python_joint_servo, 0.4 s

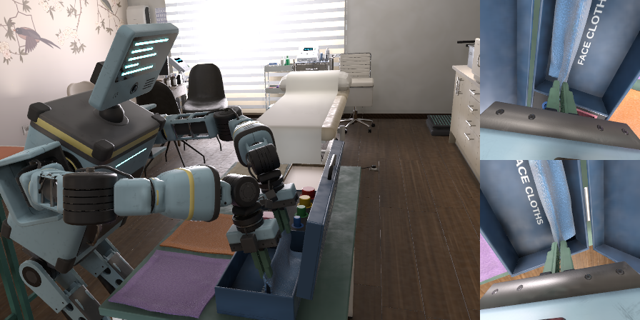R joints 134 36 -111 87 -89 69 -38, 625 -221 101, 25 0 -97, 97 -2 25, 4. L joints 126 4 -102 66 -92 76 -27, 629 -7 101, 25 0 -97, -97 1 -25, 4. Torso joints 372. Base. Camera 840 -1014 654, -29 90 -32, 95 29 -7
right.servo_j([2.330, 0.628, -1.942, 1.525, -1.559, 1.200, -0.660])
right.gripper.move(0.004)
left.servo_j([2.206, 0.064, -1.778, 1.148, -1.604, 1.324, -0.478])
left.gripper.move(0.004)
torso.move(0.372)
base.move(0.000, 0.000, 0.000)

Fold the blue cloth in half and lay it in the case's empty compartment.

right.servo_j([2.316, 0.657, -1.963, 1.607, -1.588, 1.186, -0.603])
right.gripper.move(0.002)
left.servo_j([2.206, 0.090, -1.822, 1.246, -1.591, 1.292, -0.409])
left.gripper.move(0.002)
